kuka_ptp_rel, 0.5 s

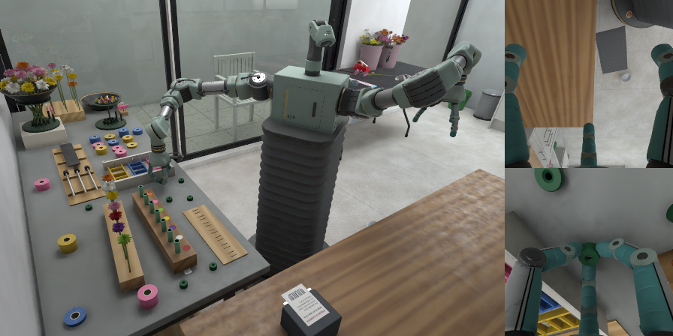R joints 59 77 -79 94 106 -84 42, 403 -512 36, 0 0 -100, 100 1 0, 19, tips 0 -17 146, 15 9 146, -15 9 146. L joints 119 28 46 124 12 120 64, 48 502 406, 0 0 -100, 0 -100 0, 142, tips 0 82 147, 71 -41 147, -71 -41 147. Torso joints 396. Base. Camera 1363 370 858, -78 -36 -51, -44 90 4

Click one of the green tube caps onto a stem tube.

R: PTP_REL {A1 13.01, A2 -12.57, A3 0.74, A4 -15.63, A5 8.66, A6 -16.88, A7 -14.62}
R: GRIP(4.0)
R: SET_index({index_x 0.2, index_y -0.2, index_z 1.1})
L: PTP_REL {A1 -0.09, A2 0.08, A3 0.09, A4 0.13, A5 0.15, A6 -0.08, A7 -0.08}
SET_torso({t1 0.9})
